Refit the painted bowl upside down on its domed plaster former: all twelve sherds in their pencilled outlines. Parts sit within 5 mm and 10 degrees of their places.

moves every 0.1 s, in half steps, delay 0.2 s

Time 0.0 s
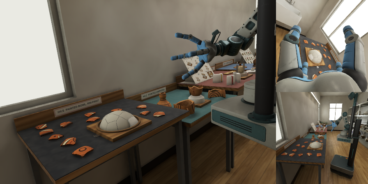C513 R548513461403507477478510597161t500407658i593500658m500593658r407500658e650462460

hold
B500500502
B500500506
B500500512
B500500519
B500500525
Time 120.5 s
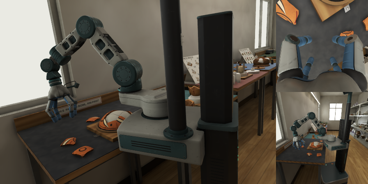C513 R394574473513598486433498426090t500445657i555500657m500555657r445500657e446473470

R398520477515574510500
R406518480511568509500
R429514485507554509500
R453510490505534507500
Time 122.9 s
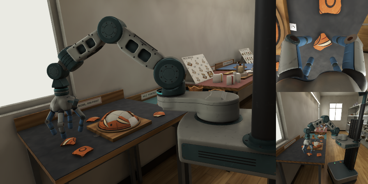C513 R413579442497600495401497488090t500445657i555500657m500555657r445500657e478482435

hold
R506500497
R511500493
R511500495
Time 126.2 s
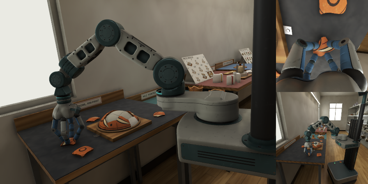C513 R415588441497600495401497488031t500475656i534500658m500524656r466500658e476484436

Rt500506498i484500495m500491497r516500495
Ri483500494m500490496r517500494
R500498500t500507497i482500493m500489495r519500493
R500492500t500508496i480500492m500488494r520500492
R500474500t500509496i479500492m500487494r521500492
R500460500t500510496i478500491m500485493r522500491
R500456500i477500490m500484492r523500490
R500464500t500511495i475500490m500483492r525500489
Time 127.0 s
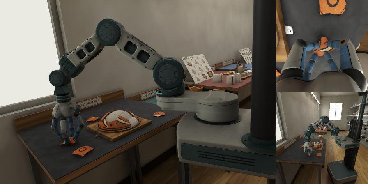C513 R415583441497600495401497488030t500475656i534500658m500524656r466500658e478482435

R500478500t500512495i474500489m500482491r526500489
hold
hold
hold
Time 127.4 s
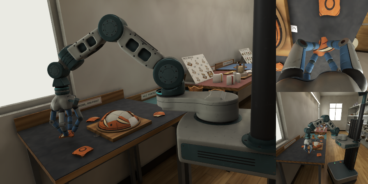C513 R415578441497600495401497489030t500475656i534500658m500524656r466500658e480480435

R511494509498512502500
R524486519494526501500
R542474536490544499500
R556466547488562498500
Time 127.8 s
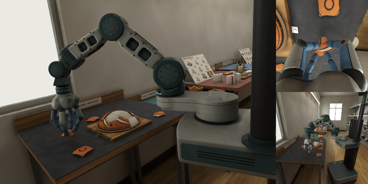C513 R417577443496600493400496498030t500475656i534500658m500524656r466500658e482478437

R568462555484572498500
R571464557482576496500
R571468559481576494500
R571470559481576492500
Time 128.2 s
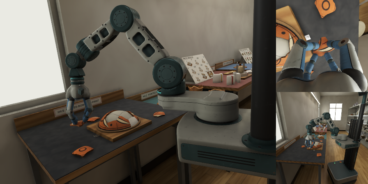C513 R432568456492598485416501554030t500475656i534500658m500524656r466500658e495470444

R571474557479576489500
R571478557479576489500
R569482559477574487500
R571484559478574485500
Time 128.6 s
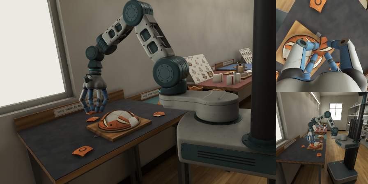C513 R445563467488597477452514587030t500475656i534500658m500524656r466500658e507466450

R571488559476574483500
R571492557476572483500
R569496557474572481500
R570500555474570479500
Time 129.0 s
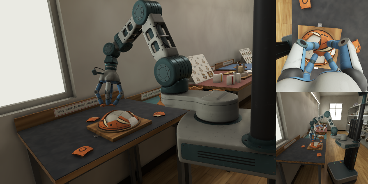C513 R461560479483593469507533594030t500475656i534500658m500524656r466500658e516466458

R562508550476564479500
R552516537480554481500
R528530516485536488500
R508538497493518493500
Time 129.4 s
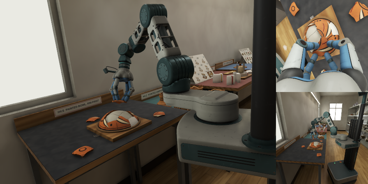C513 R475562490480590461557543570030t500475656i534500658m500524656r466500658e522468468

R498534488499508496500
R496524487
hold
hold
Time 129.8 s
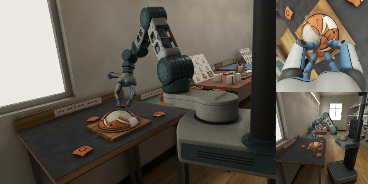C513 R475569488480589460562543566030t500475656i534500658m500524656r466500658e521469469

R500500500
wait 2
R498504498500500502500
R497508494498500504500
R495514491
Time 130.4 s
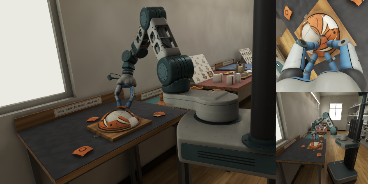C513 R475569488480589460562543566030t500475656i534500658m500524656r466500658e520469469

R495516491
R495512491
R499508496
R500504498
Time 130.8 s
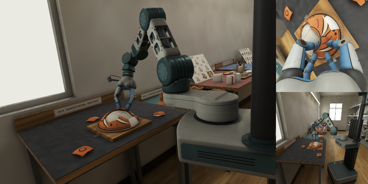C513 R473572486478589459561545565030t500475656i534500658m500524656r466500658e519470470

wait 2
Rt500509496i478500491m500486493r522500490
R500500500t500494500i495500497m500503499r505500496
R502498500t500476501i514500499m500524501r486500499
R502496502t500472502i521500500m500531502r479500500
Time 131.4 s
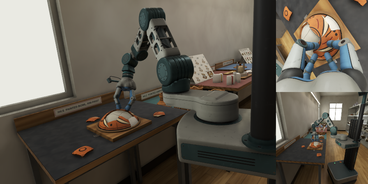C513 R473573486478589459561545565030t500475656i534500658m500524656r466500658e519470470

R503490506t500474501i523500500m500530502r477500500
R507482511500498500500t500488500i513500500m500516500r487500500
R514470518502496500500t500496500m500506500
R523466523506490503500
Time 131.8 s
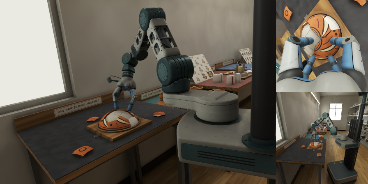C513 R474571487479589459561545566091t500445657i554500657m500554657r445500657e520470470

R546480522516476504500
R566500520527460507500
R583518516535446507500
R595532516540436503500
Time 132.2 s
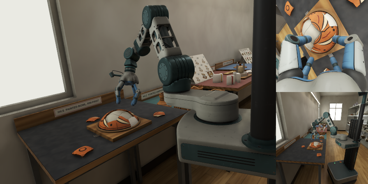C513 R483567492481592466546538580092t500445658i555500657m500556657r445500657e526466466

R599536517538430499500
R599536515537430497500e542484469
R595536514535432492500
R589532513534438490500
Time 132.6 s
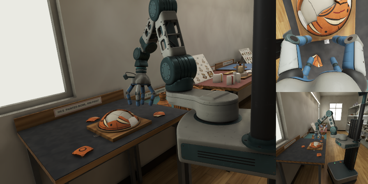C513 R504574496491599487500513599092t500445658i555500657m500556657r445500657e534461458

R567524511523452491500
R543516508515468492500
R522508505507484495500
R506502499502496498500
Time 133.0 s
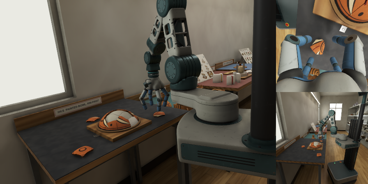C513 R519580499498600503464496593092t500445658i555500657m500556657r445500657e540460454

hold
hold
R498512500t500505500i495500500m500495500r505500500
R498526500
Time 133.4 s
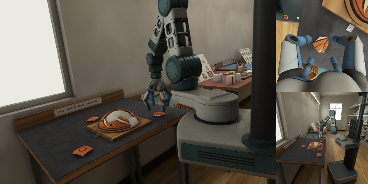C513 R520580499499600504462496593092t500445658i555500657m500556657r445500657e540460454

R500534500t500505500i495500500m500495500r505500500
R500534498t500505500i495500500m500495500r505500500
R500526498500502500500t500505500i495500500m500495500r505500500
R500516500t500505500i495500500m500495500r505500500
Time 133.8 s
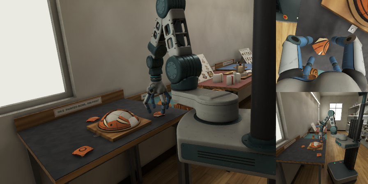C513 R520587499499600504462496593081t500450658i550500657m500551658r450500657e537461460

Rt500505500i495500500m500495500r505500500
R500502500t500505500i495500500m500495500r505500500
Rt500505500i495500500m500495500r505500500
Rt500505500i495500500m500495500r505500500
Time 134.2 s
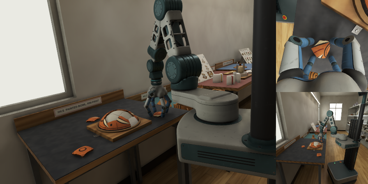C513 R520589499499600504463496593069t500457658i545500657m500545658r455500657e536462462

Rt500505500i495500500m500495500r505500500
Rt500505500i495500500m500495500r505500500
Rt500505500i501500500m500495500r499500500
Rt500505500i501500500m500495500r499500500
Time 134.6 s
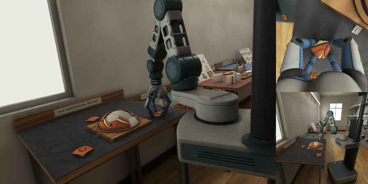C513 R520589499499600504463496593059t500462658i541500658m500540658r459500658e536462462

Rt500501500m500495500
Rt500499500m500495500
Rt500506498i491500498m500492497r509500498
hold
Rt500507498
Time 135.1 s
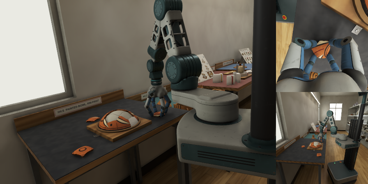C513 R520589499499600504463496593052t500464658i541500658m500535658r459500658e536462462

Rt500506498
Ri496500499m500495499r505500499
hold
Rt500504499m500495499r504500499
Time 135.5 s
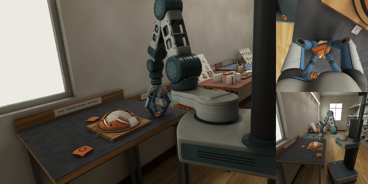C513 R520588499499600504463496593042t500470656i534500656m500530656r466500656e536462462

Rt500505499i494500498m500494498r505500498
R500500500i493500498m500493498r507500498
R500494502t500505499i492500498m500492498r508500498
R500476500t500504499i491500497m500491497r509500497
R500460500i490500496m500490496r511500496
R500458500t500505498i488500496m500488496r512500496
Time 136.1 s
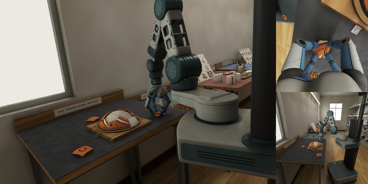C513 R520586499499600504463496593038t500473656i534500656m500530656r466500657e537461460

R500464500t500506497i487500495m500487495r513500495
R500478500t500507497i486500495m500486495r515500495
Ri485500494m500485494r516500494
Rt500508497i484500494m500483494r517500494
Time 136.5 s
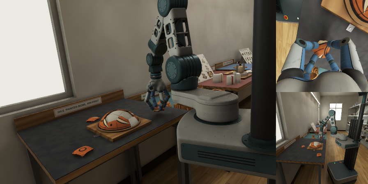C513 R520579499499600504463496593038t500473655i534500656m500530656r466500657e541460453

Rt500509497i482500493m500482493r518500493
R496498498t500510496i481500492m500481492r519500492
R485492490502508498500
R470484480504520497500
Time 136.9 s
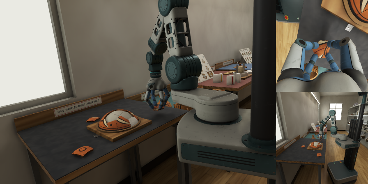C513 R520579499499600504463496593038t500473655i534500656m500530656r466500657e540460453

R446470465508538497500
R425458452513552496500
R411454440515560496500
R403456435519564496500
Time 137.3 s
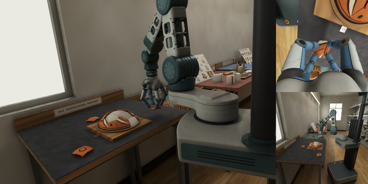C513 R509572492503599510488491599038t500473655i534500656m500530656r466500657e536459441

R401462435520568499500
R397466435522568503500
R397472435524568505500
R398478433526568505500
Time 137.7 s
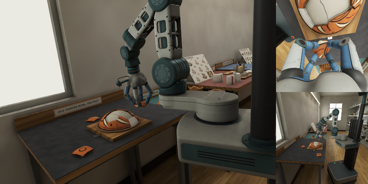C513 R488564478511597521536477590038t500473655i534500656m500530656r466500657e525459427

R396486432527566507500
R398492433527566509500
R409502442527560509500
R425514456525550509500
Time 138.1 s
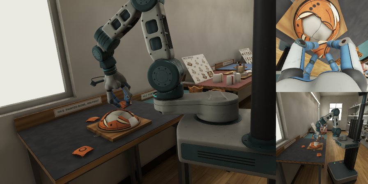C513 R466560464520593531576465555038t500473655i534500656m500530656r466500657e506461417

R456530478517532506500
R484540500507516505500
R501536510
R507524511
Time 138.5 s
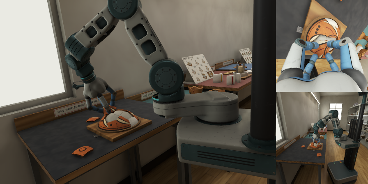C513 R456564458525589537588463529038t500473655i534500656m500530656r466500657e492467413

R503510504500500500500
R502502502
hold
hold
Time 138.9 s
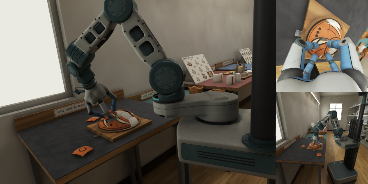C513 R457569460525589537589464528038t500473655i534500656m500530656r466500657e490467414

hold
hold
R500500502
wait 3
R502504502502500500500
R503508504
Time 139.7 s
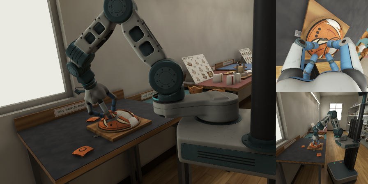C513 R457569460525590537589464528038t500473655i534500656m500530656r466500657e490467414

R505514507502500498500
R507516509
R505514507
R503508504
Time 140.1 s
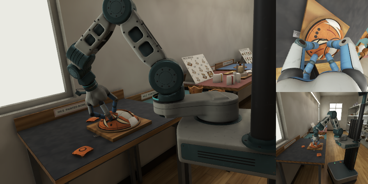C513 R457572461525589539589463527038t500473655i534500656m500530656r466500657e489468415

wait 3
Rt500507497i484500494m500484493r516500494
R498498498t500494500i498500498m500499498r503500498
Rt500479502i513500501m500516501r487500501
R498496498t500475502i519500501m500523501r482500501
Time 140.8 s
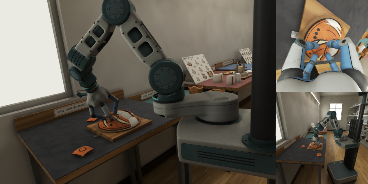C513 R458573462525589539589463527038t500473655i534500656m500530656r466500657e489469415

R499488496t500479502i519500502m500523502r481500501
R495480491t500491501m500513501r489500501
R489468489498498500500t500497500i504500500m500505500r496500500
R483462492496492498500m500501500
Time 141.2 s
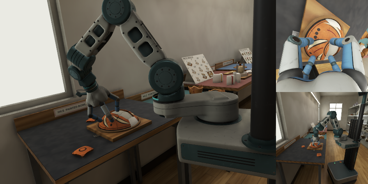C513 R457570461525589538589463527085t500448658i551500658m500552657r448500658e490468414

R477470507489474493500
R475482525481458490500
R472496543475444487500
R469504553474434485500
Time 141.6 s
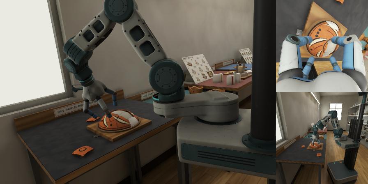C513 R453564461523590536583462541087t500447657i552500657m500553657r447500658e491467416

R466510558471430486500
R466514558473428489500
R468514558475428491500
R467516556475426493500
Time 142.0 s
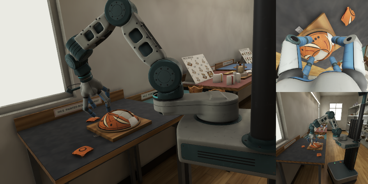C513 R445566473517595527542469585087t500447657i552500657m500553657r447500658e489470428

R467518556477426493500
R468520558478426495500
R469520557480424499500
R469522557480424501500
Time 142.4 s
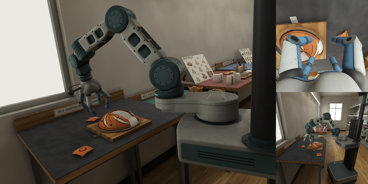C513 R438570485511598517488484598087t500447657i552500657m500553657r447500658e486475442

R467524556482424502500
R466526558483424504500
R469528555485428506500
R471526551489434507500
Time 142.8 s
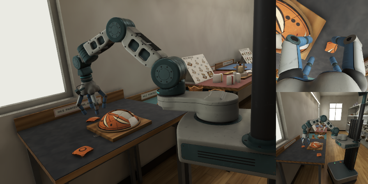C513 R430575497503600507436497577087t500447657i552500657m500553657r447500658e484484456

R477520537491448505500
R485514524495466505500
R495506511498484504500
R499500504
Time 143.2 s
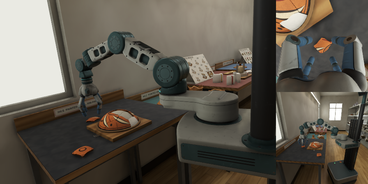C513 R425579505499600500413499549087t500447657i552500657m500553657r447500658e483494466

hold
hold
R500512500t500505500i495500500m500495500r505500500
R500526498500502500500
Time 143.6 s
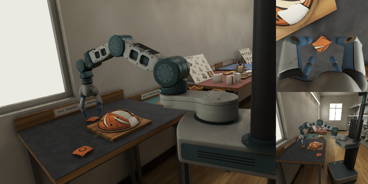C513 R425580506498600500411498545087t500447657i552500657m500553658r447500658e483495466

R500534498t500505500i495500500m500495500r505500500
R500534500t500505500i495500500m500495500r505500500
R500528500t500505500i495500500m500495500r505500500
R500516500t500505500i495500500m500495500r505500500
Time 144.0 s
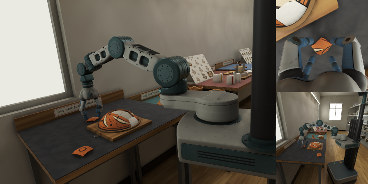C513 R425586506498600499411499546076t500453657i547500657m500548658r453500658e482497467

Rt500505500i495500500m500495500r505500500
R500502500t500505500i495500500m500495500r505500500
Rt500505500i495500500m500495500r505500500
Rt500505500i495500500m500495500r505500500
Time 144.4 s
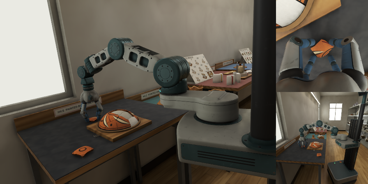C513 R425588506498600500411499546062t500460657i541500657m500541658r459500658e482498467

Rt500505500i495500500m500495500r505500500
Rt500505500i495500500m500495500r505500500
Rt500505500i501500500m500495500r501500500
Rt500505500i501500500m500495500
